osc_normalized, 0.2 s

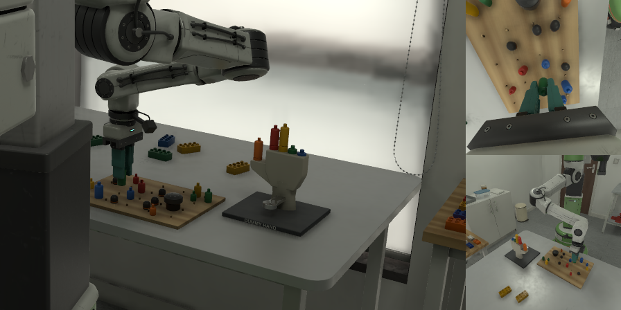R 797 112 68, 1 0 -100, -94 34 -1, 19. Base. Camera -857 -366 651, 95 12 -29, 15 -99 6

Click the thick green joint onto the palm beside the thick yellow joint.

[0.013, -0.184, 0.189, 0.004, 0.005, 0.018, 0.99, 0.000, 0.000, 0.000]
